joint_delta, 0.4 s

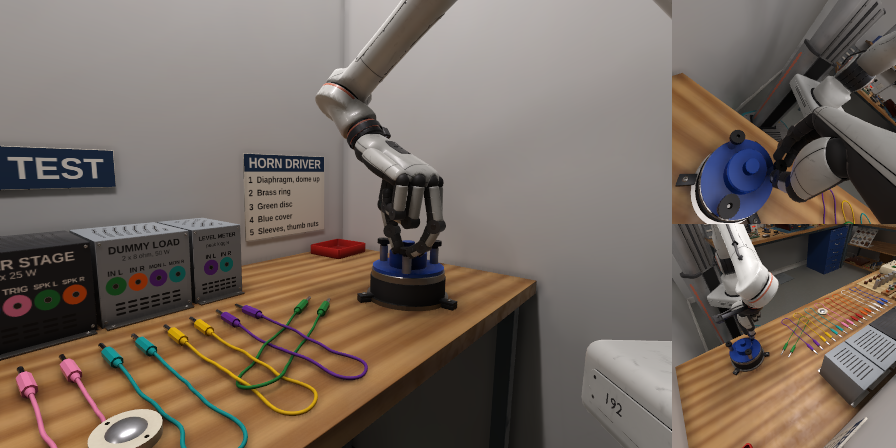R joints 50 30 90 -46 119 130, 324 -378 912, 1 1 -100, -77 64 0, 15, tips 23 47 176, 33 84 178, 9 84 177, -14 57 87, -30 57 78. Torso joints 465. Base. Camera 422 260 1038, 4 -99 -14, -100 -4 0

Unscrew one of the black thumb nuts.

R402387669375270281485t500523492i498489497m500490496r500501495l500502496 B500500500
